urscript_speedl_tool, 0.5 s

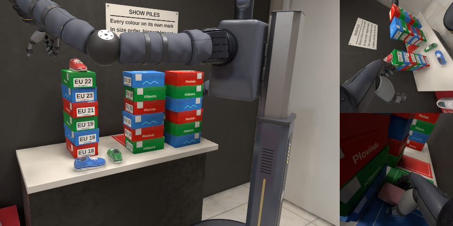R 14 483 1522, 24 91 -33, -83 1 -56, 72, tips 15 3 124, 21 90 125, 4 90 125, -13 90 122, -27 88 110. L -446 38 972, -41 87 28, -56 0 -83, 68, tips 15 -5 124, 21 -88 125, 4 -88 125, -13 -88 121, -27 -90 109. Base. Camera 508, 1 23 97, 100 -4 0

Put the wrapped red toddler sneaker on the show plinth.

speedl(in_tool([0.036, 0.005, -0.110, -0.02, -0.01, 0.06]), a=5) # right
rq_move(0) # right
set_thumb([0.000, -0.029, -0.003]) # right
set_index([0.000, 0.031, -0.004]) # right
set_middle([0.000, 0.032, -0.001]) # right
set_ring([0.000, 0.027, -0.002]) # right
set_little([0.000, 0.026, -0.013]) # right
speedl(in_tool([-0.028, -0.005, -0.052, -0.01, 0.00, -0.01]), a=5) # left
rq_move(74) # left
set_thumb([0.000, 0.000, 0.000]) # left
set_index([0.000, 0.000, 0.000]) # left
set_middle([0.000, 0.000, 0.000]) # left
set_ring([0.000, 0.000, 0.000]) # left
set_little([0.000, 0.000, 0.000]) # left
set_base([0.000, 0.000, 0.000])
